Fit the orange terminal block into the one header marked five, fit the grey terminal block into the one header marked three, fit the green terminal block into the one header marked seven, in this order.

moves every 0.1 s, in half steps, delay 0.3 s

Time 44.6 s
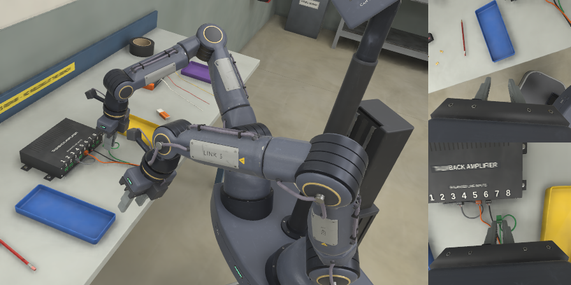C536 R449705502488599505536500593011e516626546 L479675415465593508569520570039e561595369

R489498503
hold
hold
hold
R499498501
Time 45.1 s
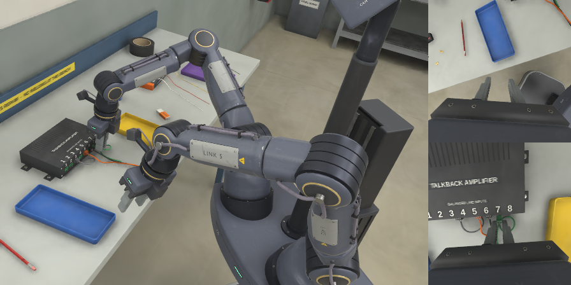C536 R443708505488599505537500593011e511631546 L479675415465593508569520570039e561595369

R497498503
R497498503
R499498501501502501500
R497498500
R497496500500500500500
R496496502
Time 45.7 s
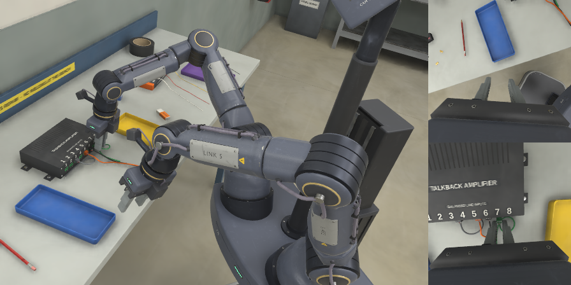C536 R442708505488599505537500593011e511631546 L479675415465593508569520570039e561595369

R493498502
hold
L501500499
hold
hold
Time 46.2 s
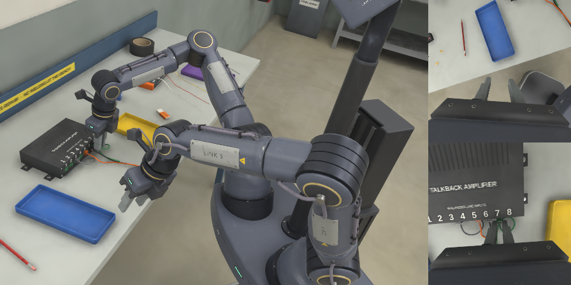C536 R441708505490599505538499593011e510632546 L479675415465593508569520570039e561595369

R497498500
R501498499
R504498498500498506500
hold
R504496498
R499496499
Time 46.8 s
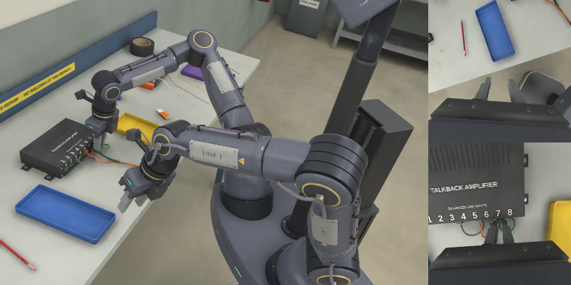C536 R441708505488599505537500593011e510631546 L478676415465593508569520570039e561595369

R496498502
R494498503
hold
R493500502
hold
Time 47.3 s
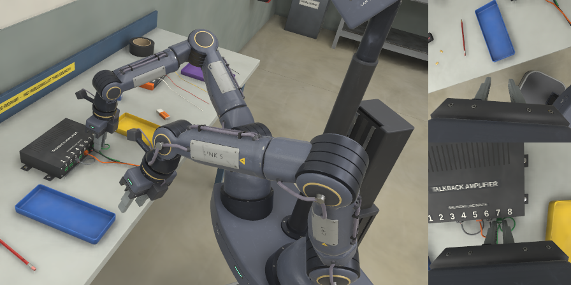C536 R441708505488599504537500593011e511631546 L479676415465593508569520570039e561595369

hold
hold
R496498502
R492498503502500504500
R490498505503500506500
R487498505502500507500
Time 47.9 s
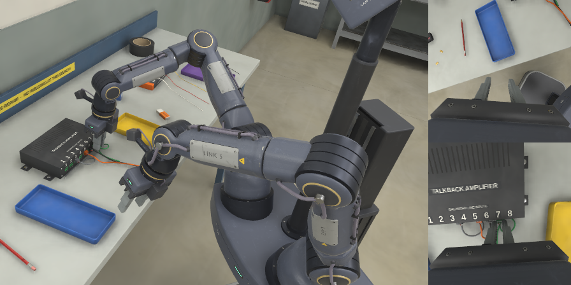C536 R440708506488599505537500593011e510631546 L479676415465593508569520570039e561595369

R486498506
R486498506
R486500506
R485500505
hold
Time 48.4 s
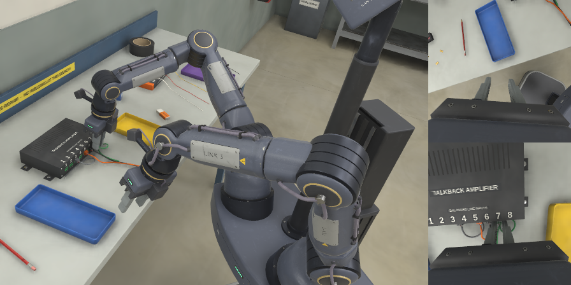C536 R440708506487599505537500593011e510632546 L479675415465593508569520570039e561595369

R487498505
R494498503502500504500
R500496500501500501500
R506496497500500500500
R508496497499500499500
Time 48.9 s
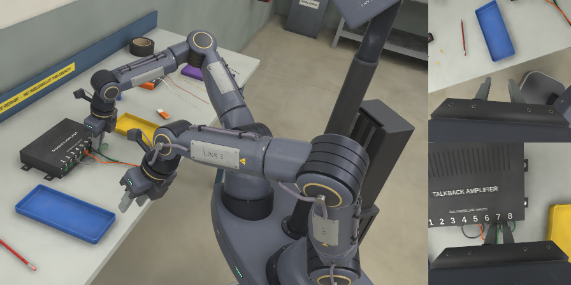C536 R439708506486599505537500593011e510632546 L479676415465593508569520570039e561595369

hold
hold
R504496498500500500500
hold
hold
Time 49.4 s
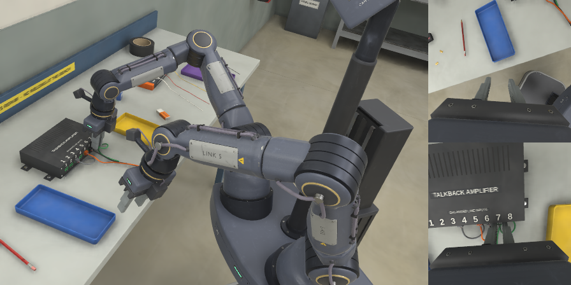C536 R439708506487599505537500593011e510631546 L479676415465593508569520570039e561595369

hold
R504496498500500500510
R504496498500500500504
hold
R508496497
R514496491
R515496492
R514496494499498499500
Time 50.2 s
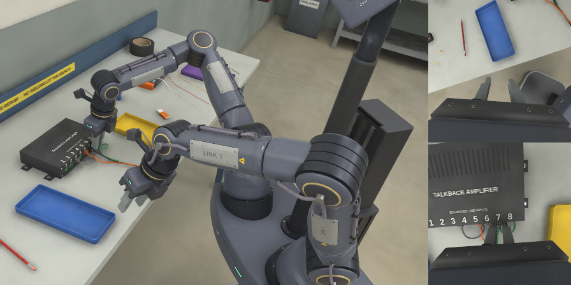C536 R439708507487599506537500593019e511631546 L479676415465593508569520570039e561595369

hold
R504498498
R503498500500500500493
hold
hold
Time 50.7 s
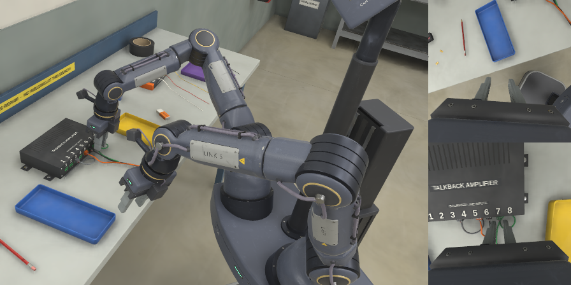C536 R442708505487599505536500593015e512630546 L479676415465593508569520570039e561595369

hold
hold
R500498500
R496498502
R493498502
R492498503
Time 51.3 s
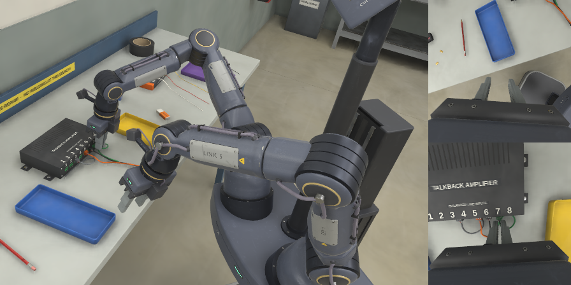C536 R442708505487599505536500593005e512630546 L479676415465593508569520570039e561595369

R487498505
R485498508
R482498508502502504500
R483498506
hold
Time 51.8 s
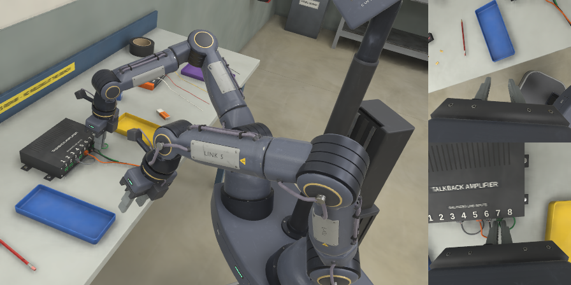C536 R441708505489599504536500593005e510632546 L479675415465593508569520570039e561595369

hold
R487498505
R494498503
R500496500
R506496500
hold
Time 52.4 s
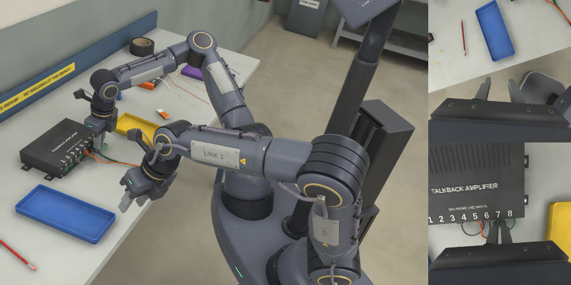C536 R440708505490599504537500593006e510632546 L479675415465593508569520570039e561595369

R506498497
hold
hold
R503470500500500500513
R507442501500500500522
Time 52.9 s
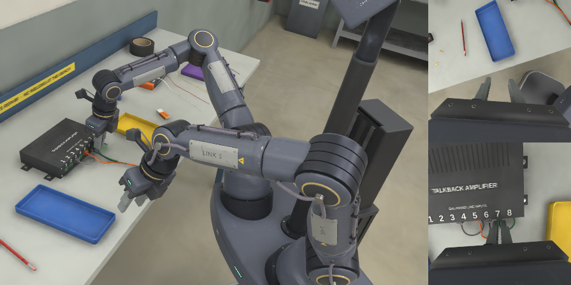C536 R441708505487599505537500593005e511631546 L479676415465593508569520570039e561595369

R522426496500500506500
R538422491501500511528
R548424489501500514500
R549434491502500515515
R546446491501498514500e570460491
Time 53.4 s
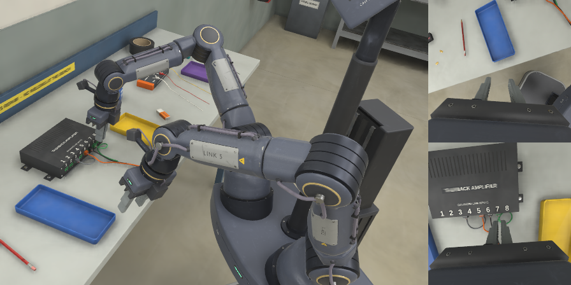C536 R443698505486599505537501593008e516625545 L479676415465593508569520570039e561595369

R539456492501498511500e558478499
R532464494500500508500e545488501
R525470493500500508500
R514484496
R506494500500500500503
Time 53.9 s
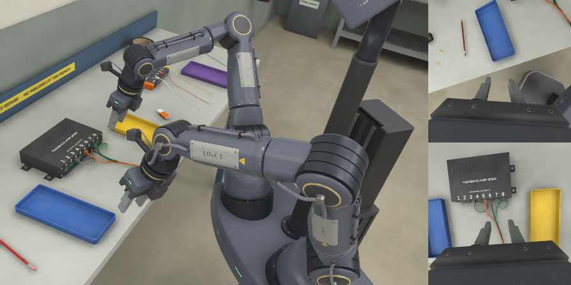C536 R455681503472596506536505593037e535612542 L479676415465593508569520570039e561595369

hold
hold
hold
hold
hold
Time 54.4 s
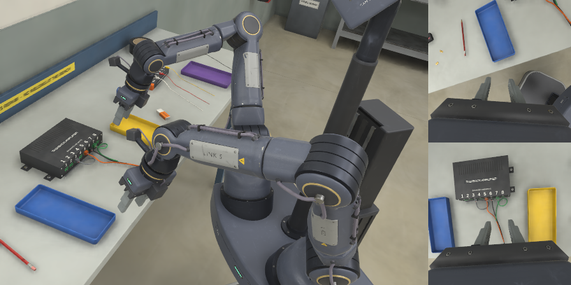C536 R458677502469595506536506593037e540611542 L479676415465593508569520570039e561595369

hold
hold
hold
hold
hold
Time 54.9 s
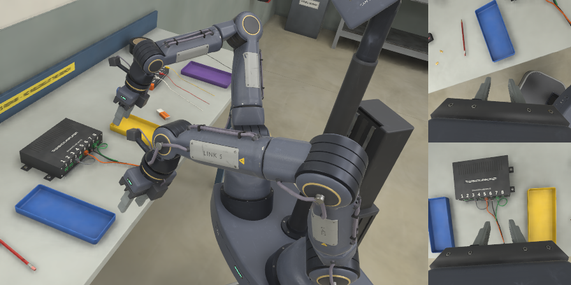C536 R458677502469595506536506593040e540611542 L479676415465593508569520570039e561595369

hold
hold
hold
hold
hold
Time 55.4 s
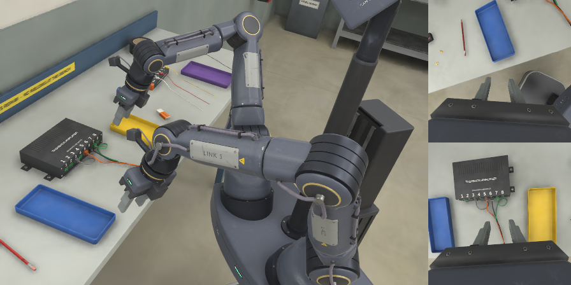C536 R458677502469595506536506593040e540611542 L479676415465593508569520570039e561595369

done
